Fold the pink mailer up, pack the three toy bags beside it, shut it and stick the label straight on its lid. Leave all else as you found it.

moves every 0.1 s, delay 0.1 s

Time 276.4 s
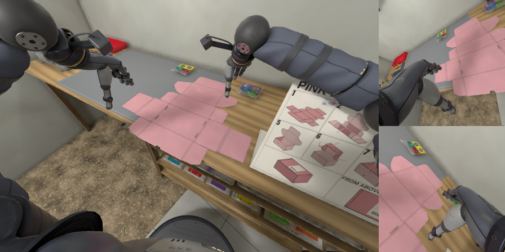C549 R536575365500600500521500598096t515488623i521606624m504606625r487607622l472604602e597543295 L448563337500600500479500402096t515512623i521394624m504394625r487393622l472396602e376553290 E512549

hold
R498493490
R495483475
R493475465
R492472462
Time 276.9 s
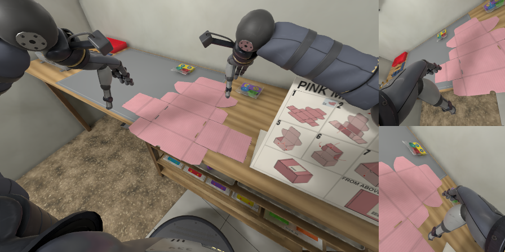C549 R535569357500600500521500598096t515488623i521606624m504606625r487607622l472604602e598539293 L448563337500600500479500402096t515512623i521394624m504394625r487393622l472396602e376553290 E512549

R494480472
R498491487
R500498498
hold
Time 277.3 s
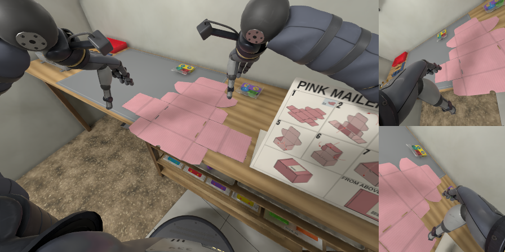C549 R533563349500600500521500598096t515488623i521606624m504606625r487607622l472604602e600536292 L448563337500600500479500402096t515512623i521394624m504394625r487393622l472396602e376553290 E512549

hold
R499498500 L500497499
R500493500e500494501 L500492500e500492500
R500485500e500486500 L500485500e500484500
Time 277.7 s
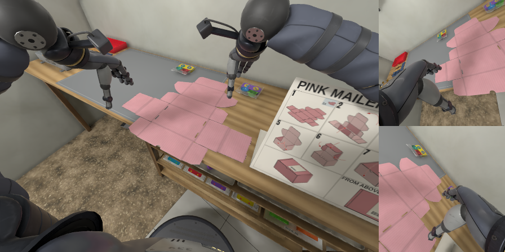C549 R533563349500600500520500598096t515488623i521606624m504606625r487607622l472604602e599536292 L448562337500600500480500402096t515512623i521394624m504394625r487393622l472396602e376553290 E512549

R500479499e500480500 L501479500e501481501
R500474499e499477500 L500474499e502479503
R500475500e500476500 L500475500e501477501
R500478500e500477500 L500478500e500477500
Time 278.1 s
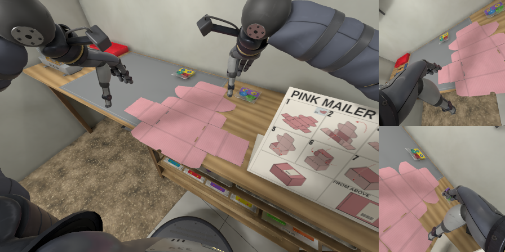C549 R533562349500600500521500598096t515488623i521606624m504606625r487607622l472604602e599537292 L448561337500600500480500402096t515512623i521394624m504394625r487393622l472396602e376554291 E512549

R500478500e500478500 L500478500e500478500
R500478500e500478500 L500478499e500478500
R500478500e500478500 L500478499e500478500
R500479500e500479500 L500479500e500478500
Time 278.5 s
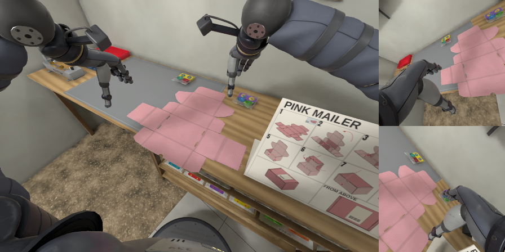C549 R533562349500600500520500598096t515488623i521606624m504606625r487607622l472604602e599535292 L448561337500600500479500402096t515512623i521394624m504394625r487393622l472396602e376553291 E512549

R500480500e500480500 L500480500e500479500
R500481500e500481500 L500481500e500480500
R500482500e501482500 L500482500e500481499
R500486499e501484500 L500486500e498481497
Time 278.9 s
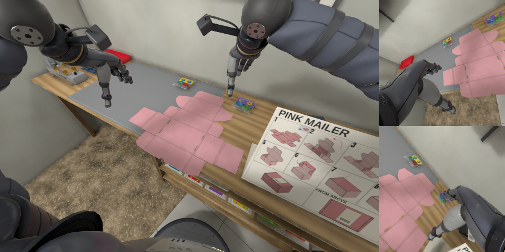C549 R533562349500600500520500598096t515488623i521606624m504606625r487607622l472604602e599536292 L448561337500600500480500402096t515512623i521394624m504394625r487393622l472396602e376553291 E512549

Re501491500
hold
L500500500
R501499501
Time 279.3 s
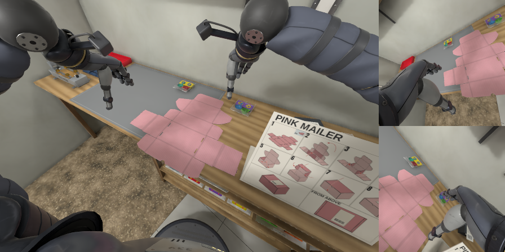C549 R533564349500600500521500598096t515488623i521606624m504606625r487607622l472604602e599536292 L448563337500600500479500402096t515512623i521394624m504394625r487393622l472396602e376553290 E512549

hold
hold
B500500497
B500500492
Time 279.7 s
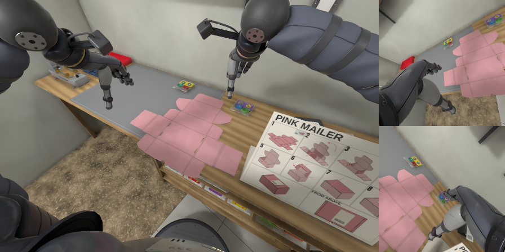C549 R533563349500600500521500598096t515488623i521606624m504606625r487607622l472604602e599536292 L448563337500600500479500402096t515512623i521394624m504394625r487393622l472396602e376553290 E512549

B500500484
B500500477
L502499500 B500500471
B500500465
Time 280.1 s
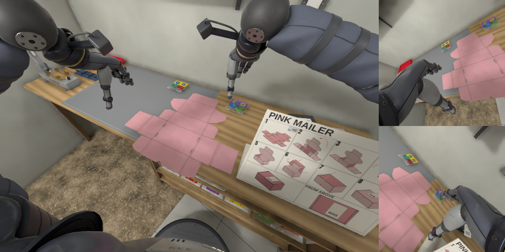C549 R533563349500600500521500598096t515488623i521606624m504606625r487607622l472604602e599536292 L448563337500600500479500402096t515512623i521394624m504394625r487393622l472396602e376553290 E512549

B500500459
R501500499 B500500453
L501500500 B500500447
B500500442
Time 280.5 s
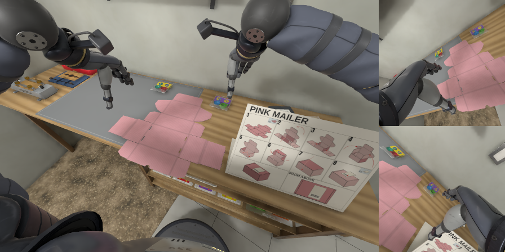C549 R533563349500600500520500598096t515488623i521606624m504606625r487607622l472604602e600536292 L448563337500600500480500402096t515512623i521394624m504394625r487393622l472396602e376553290 E512549

B500500437
R501500500 B500500433
B500500429
B500500425
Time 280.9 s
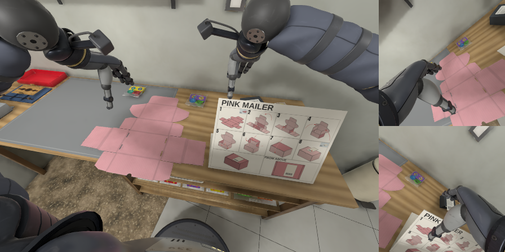C549 R534563349500600500520500598096t515488623i521606624m504606625r487607622l472604602e598536294 L448563337500600500479500402096t515512623i521394624m504394625r487393622l472396602e374553287 E512549

L501499500 B500500422
B500500419
B500500417
R501499499 B500500415
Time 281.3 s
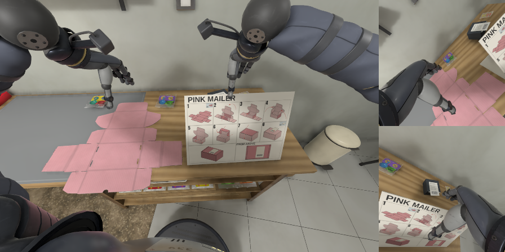C549 R534563349500600500521500598096t515488623i521606624m504606625r487607622l472604602e597536295 L449562337500600500479500402096t515512623i521394624m504394625r487393622l472396602e374553286 E512549

B500500414
B500500413
B500500413
B500500413
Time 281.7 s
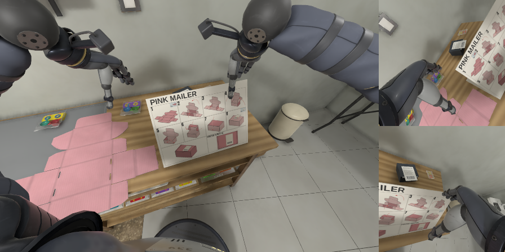C549 R534563349500600500520500598096t515488623i521606624m504606625r487607622l472604602e600536292 L449562337500600500479500402096t515512623i521394624m504394625r487393622l472396602e376553290 E512549

B500500414
B500500416
B500500418
L500500499 B500500421
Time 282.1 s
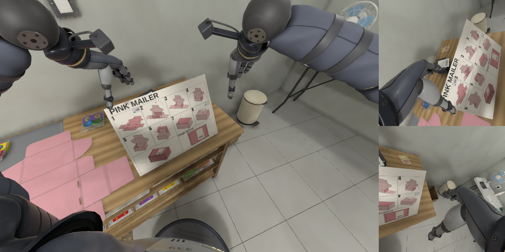C549 R534563349500600500520500598096t515488623i521606624m504606625r487607622l472604602e598536295 L449562337500600500479500402096t515512623i521394624m504394625r487393622l472396602e374553287 E512549

B500500424
B500500427
R499500500 B500500431
B500500435
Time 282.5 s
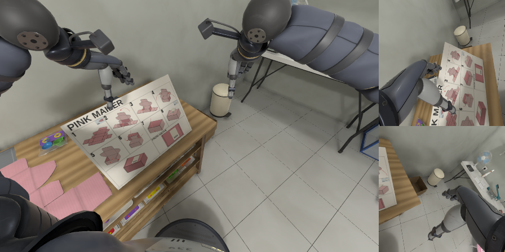C549 R534563349500600500520500598096t515488623i521606624m504606625r487607622l472604602e598536294 L449563337500600500479500402096t515512623i521394624m504394625r487393622l472396602e374553287 E512549

B500500440
B500500445
B500500451
B500500457
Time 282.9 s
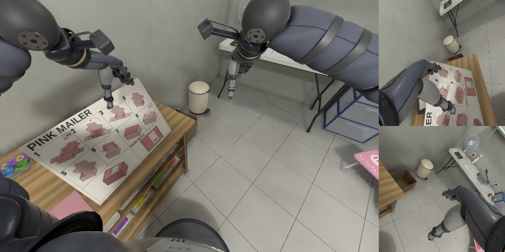C549 R534563349500600500521500598096t515488623i521606624m504606625r487607622l472604602e598536294 L449563337500600500479500402096t515512623i521394624m504394625r487393622l472396602e375553288 E512549

L499500499 B500500462
R499499500 B500500468
B500500475
R499500500 L499500500 B500500482
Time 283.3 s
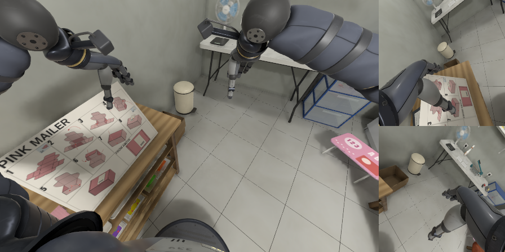C549 R533563349500600500521500598096t515488623i521606624m504606625r487607622l472604602e599536292 L448563337500600500479500402096t515512623i521394624m504394625r487393622l472396602e376553290 E512549

R498500500 L498500500 B500500489
B500500495
B495500499
B486500500
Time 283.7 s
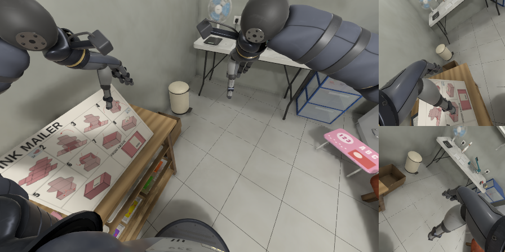C549 R533563349500600500521500598096t515488623i521606624m504606625r487607622l472604602e599536292 L448563337500600500479500402096t515512623i521394624m504394625r487393622l472396602e376553289 E512549

B475500500
B465500500
B456500500
B448500500
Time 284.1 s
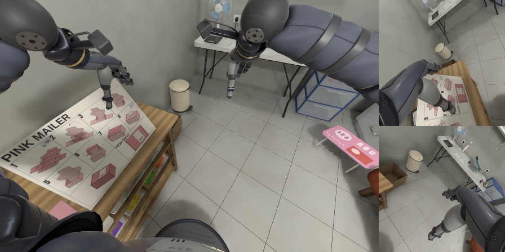C549 R533563349500600500520500598096t515488623i521606624m504606625r487607622l472604602e599536292 L448563337500600500479500402096t515512623i521394624m504394625r487393622l472396602e376553289 E512549

B442500500
B437500500
B433500499
B431500499
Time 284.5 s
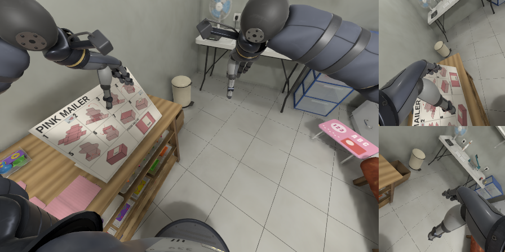C549 R533563349500600500520500598096t515488623i521606624m504606625r487607622l472604602e599536292 L448563337500600500479500402096t515512623i521394624m504394625r487393622l472396602e376553290 E512549

L500499499 B431500499
B434500499
B437500499
B443500500
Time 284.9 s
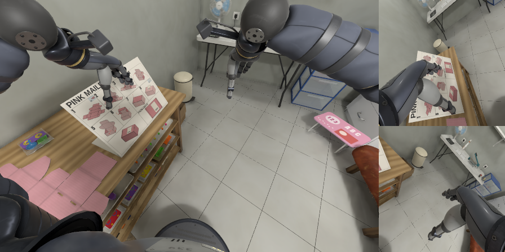C549 R533563349500600500521500598096t515488623i521606624m504606625r487607622l472604602e599536292 L448562337500600500480500402096t515512623i521394624m504394625r487393622l472396602e376553290 E512549

B449500500
B458500500
B467500500
B477500500
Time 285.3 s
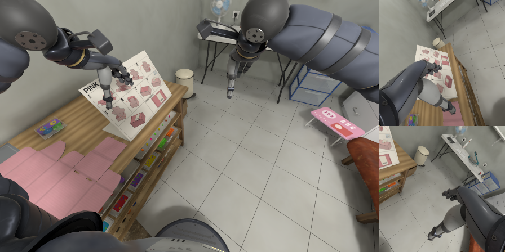C549 R533563350500600500521500598096t515488623i521606624m504606625r487607622l472604602e599536293 L448562337500600500479500402096t515512623i521394624m504394625r487393622l472396602e376553291 E512549

B487500500
B496500501
B501500507
B501500516
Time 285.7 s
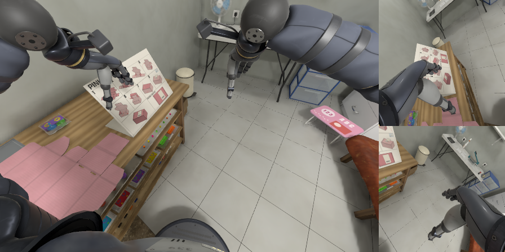C549 R533563349500600500521500598096t515488623i521606624m504606625r487607622l472604602e599536292 L448562337500600500479500402096t515512623i521394624m504394625r488393622l472396602e375553290 E512549

B500500525
R498499498 L498499498 B500500532
B500500540
R499500500 L499500500 B500500547
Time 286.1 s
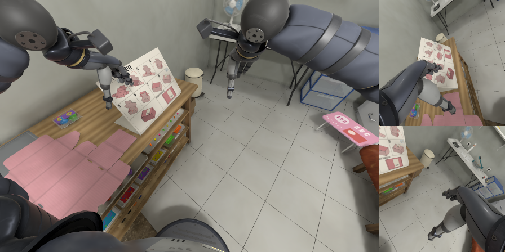C549 R533563349500600500521500598096t515488623i521606624m504606625r487607622l472604602e599536292 L448562337500600500480500402096t515512623i521394624m504394625r487393622l472396602e376553290 E512549

B500500554
B500500559
L499500499 B500500565
R499499500 B500500570
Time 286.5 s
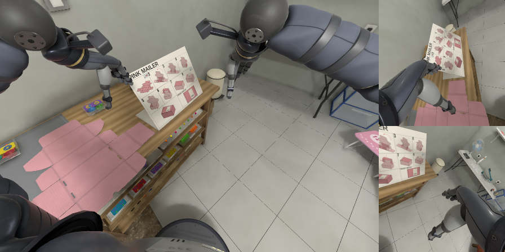C549 R533563349500600500521500598096t515488623i521606624m504606625r487607622l472604602e599536292 L448563337500600500479500402096t515512623i521394624m504394625r487393622l472396602e375553289 E512549

R499500500 B500500575
B500500578
B500500581
B500500583
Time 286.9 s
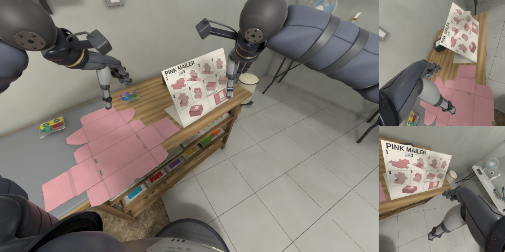C549 R533563349500600500521500598096t515488623i521606624m504606625r487607622l472604602e599536292 L448563337500600500479500402096t515512623i521394624m504394625r487393622l472396602e375553289 E512549

B500500585
B500500585
B500500585
L500500499 B500500584
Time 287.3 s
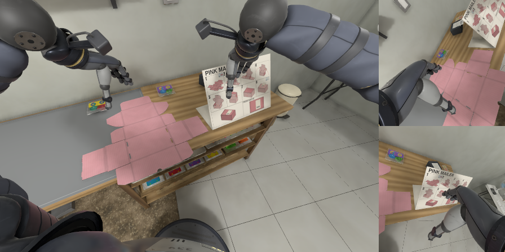C549 R533563349500600500520500598096t515488623i521606624m504606625r487607622l472604602e599536292 L448563337500600500479500402096t515512623i521394624m504394625r487393622l472396602e375553289 E512549

B500500582
B500500579
B500500575
B500500571
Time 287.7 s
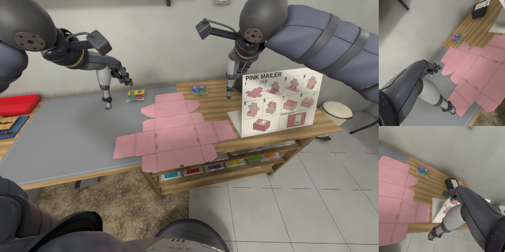C549 R533563349500600500521500598096t515488623i521606624m504606625r487607622l472604602e601536289 L448563337500600500479500402096t515512623i521394624m504394625r487393622l472396602e377553293 E512549

B500500565
B500500560
L501499500 B500500554
B500500548
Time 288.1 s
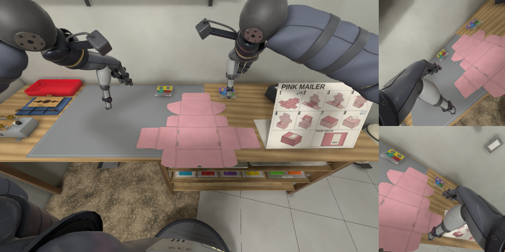C549 R533563349500600500521500598096t515488623i521606624m504606625r487607622l472604602e599536292 L448563337500600500479500402096t515512623i521394624m504394625r487393622l472396602e375553289 E512549

B500500540
R502500500 B500500532
L501500500 B500500525
B500500517
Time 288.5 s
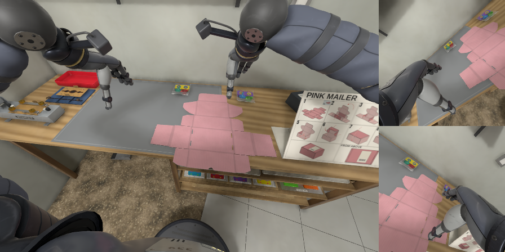C549 R533563350500600500521500598096t515488623i521606624m504606625r487607622l472604602e599536292 L448562337500600500479500402096t515512623i521394624m504394625r487393622l472396602e376553289 E512549

R501500499 L502500500 B500500509
hold
hold
hold
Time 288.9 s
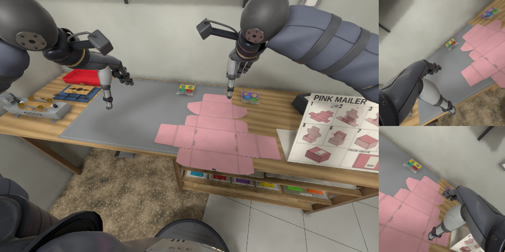C549 R533563349500600500521500598096t515488623i521606624m504606625r487607622l472604602e599536292 L448563337500600500480500402096t515512623i521394624m504394625r487393622l472396602e376553290 E512549

hold
hold
E491502
E471506
E451510
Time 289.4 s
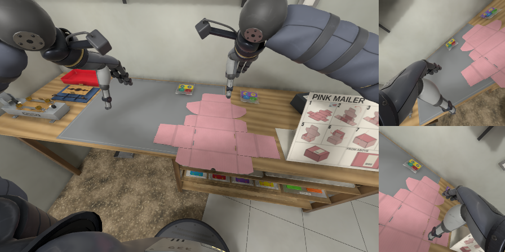C550 R529563351500600500517500599096t515488623i521606624m504606625r487607622l472604602e597536296 L444562335500600500483500401096t515512623i521394624m504394625r487393622l472396602e374552285 E510550

E445511
E459508
hold
hold
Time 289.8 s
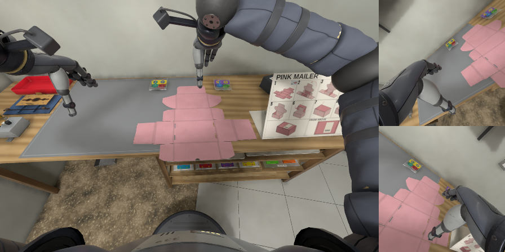C552 R505563354500600500498500600096t515488623i521606624m504606625r487607622l472604602e583535313 L426562323500600500502500400096t515512623i521394624m504394625r487393622l472396602e365552261 E499552

hold
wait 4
Li499500500m500507500r500502500
Li497500500m500533494r500520501l501508504
Li495500500m501556473r501552487l503537506
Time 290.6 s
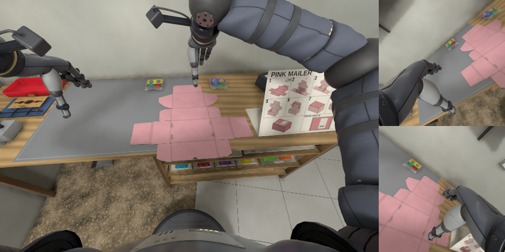C552 R504562354500600500497500600096t515488623i521606624m504606625r487607622l472604602e582535314 L425562322500600500503500400096t515512623i521394624m504398625r488395622l472396602e365552260 E498552

Li495500500m502552456r502563458l507561486
Lm502529460r502544447l506556457
Lm501509477r502516459l505528452
Lm501503491r501502485l501504471
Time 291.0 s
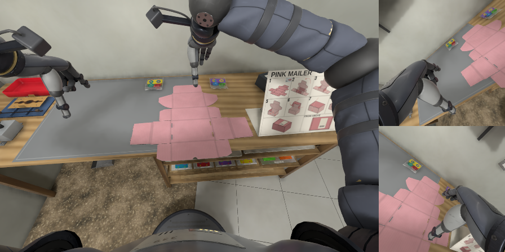C552 R504562354500600500497500600096t515488623i521606624m504606625r487607622l472604602e582535314 L425562322500600500503500400072t515512623i515395624m506455582r489460577l480461579e365552260 E498552

Lm500501494r500500498l500499493
Lm500500496r500500498l500500498
Ri499500500m500496500 Lr500499497l500500498
Ri497500500m500476497r500484501l500495502 Ll500500498
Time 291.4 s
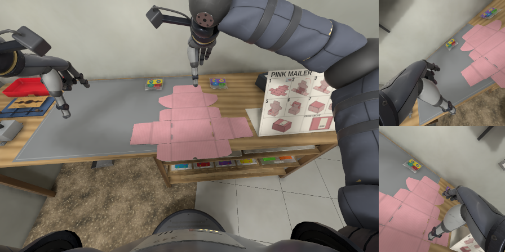C552 R504562354500600500497500600096t515488623i521606624m504606625r487607622l472604602e582535314 L425562322500600500503500400072t515512623i515395624m506457575r490460569l479461561e365552260 E498552

Ri496500500m501449480r500456492l502471507 Lr500500498
Ri495500500m502444456r502437465l506442492
Rm502464456r503451448l507441464
Rm501487472r502477456l505465455
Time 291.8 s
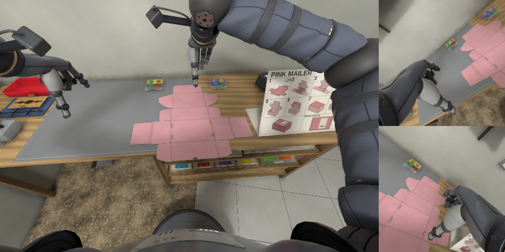C552 R504562354500600500497500600074t515488623i516605624m505549595r488551602l475560605e582535314 L425562322500600500503500400072t515512623i515395624m506457574r490460566l479461560e365552260 E498552

Rm501497491l501491465
Rm500499495r500500495l500500488
Rr500500498l501500498
Rr500500498l501500498
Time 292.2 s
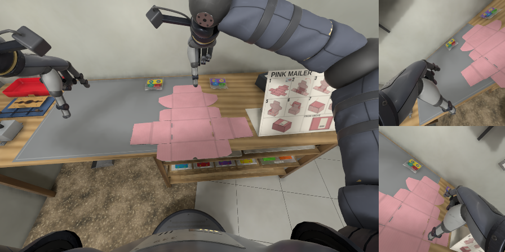C552 R504562354500600500497500600071t515488623i515605624m506543577r490540569l478539562e582535314 L425562322500600500503500400072t515512623i515395624m506457574r490460566l479461560e365552260 E498552

R498502498499500502500
R496504495497499504500r500500498
R493507492494499507500l500500499e503506500
R489509489492499511500r500501499e506507499
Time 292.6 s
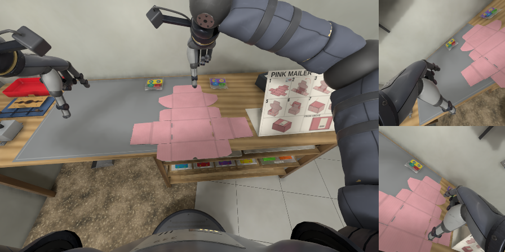C552 R503564353496600497496503600072t515488623i515605624m506544575r490540567l479539561e583537314 L425562322500600500503500400072t515512623i515395624m506457574r490460566l479461560e365552260 E498552

R486511485489499514500e507510499
R484511481486499517500l500500499e511513498
R481509476483500520500e510514498
R480506472480501523500e512518497
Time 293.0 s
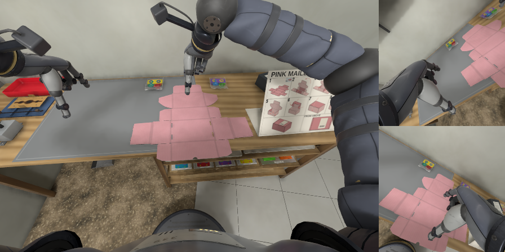C552 R496568345475595479493519598072t515488623i515605624m506544575r490540566l479539560e587542314 L425562322500600500503500400072t515512623i515395624m506457574r490460566l479461560e365552260 E498552

R479501470477502526500e513521496
R479495468474504528500e515521494
R481488467470506529500e515521493
R484480468466507530500e517524491
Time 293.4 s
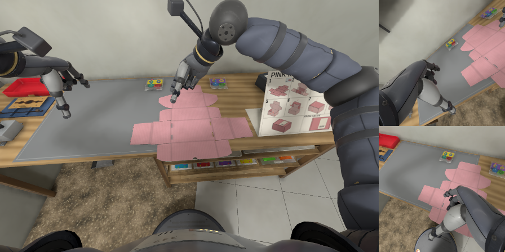C552 R486567333446571456485544589072t515488623i515605624m506544575r490540566l479539560e591549312 L425562322500600500503500400072t515512623i515395624m506457574r490460566l479461560e365552260 E498552

R487471472462509531500e519526489
R493465478459511531500e520525487
R500459487455512531500e520525485
R508456498452513531500e519527483
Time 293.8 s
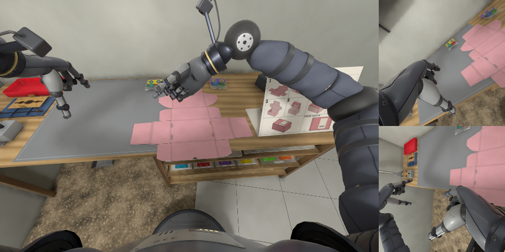C552 R480554320419511442468574559072t515488623i515605624m506544575r490540566l479539560e598558308 L425562322500600500503500400072t515512623i515395624m506457574r490460566l479461560e365552260 E498552

R516456509449514530500e520525481
R524461520446514529500e520523479
R531469530444513528500e519521478
R537481539442513527500
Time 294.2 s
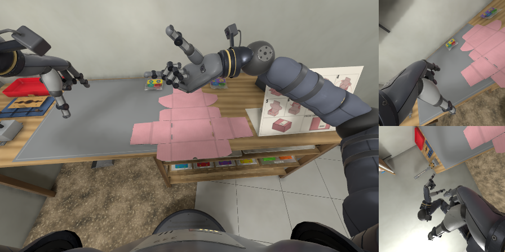C552 R487531327424437487436577502072t515488623i515605624m506544575r490540566l479539560e609570298 L425562322500600500503500400072t515512623i515395624m506457574r490460566l479461560e365552260 E498552

R541494544441514525500
R544509545441513524500
R545524543441513523500
R545538539442513522500
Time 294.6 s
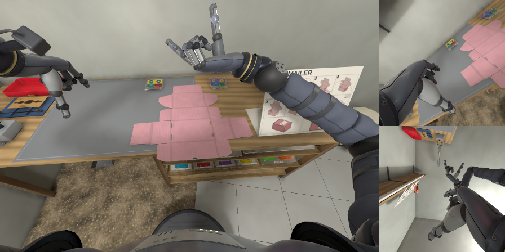C552 R506531348454435560411532467072t515488623i515605624m506544575r490540566l479539560e617577287 L425562322500600500503500400072t515512623i515395624m506457574r490460566l479461560e365552260 E498552

R543549531443513520500e515508474
R540558520444513519500e514507474
R536565509446513517500e513504475
R533567498448514515500e512502477
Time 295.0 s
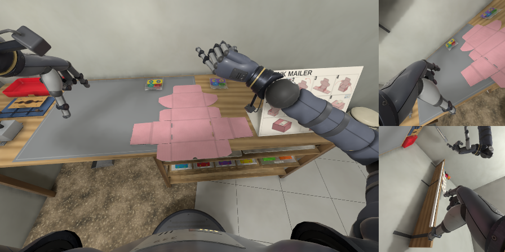C552 R525555361481496598404479480072t515488623i515605624m506544575r490540566l479539560e623579275 L425562322500600500503500400072t515512623i515395624m506457574r490460566l479461560e365552260 E498552

R529566487450514512500e512500478
R525564478453513510500e510498480
R521559470456512509500e509497481
R518553464459512507500e509496483
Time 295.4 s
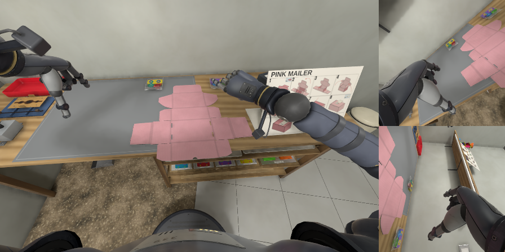C552 R538586354494561579410463522072t515488623i515605624m506544575r490540566l479539560e628579266 L425562322500600500503500400072t515512623i515395624m506457574r490460566l479461560e365552260 E498552

R516545461462511505500e508495485
R514538460466510503500e506495487
R512532461470509501500e505495489
R510525463474507500500e504495491
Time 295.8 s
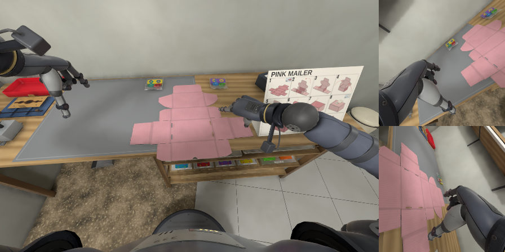C552 R544604338497590543417474550072t515488623i515605624m506544575r490540566l479539560e631577261 L425561322500600500503500400072t515512623i515395624m506457574r490460566l479461560e365552260 E498552

R508519467477506500500e505496492
R507515472481505500500e503496494
R505510478486504500500e502497495
R504506484490503499500
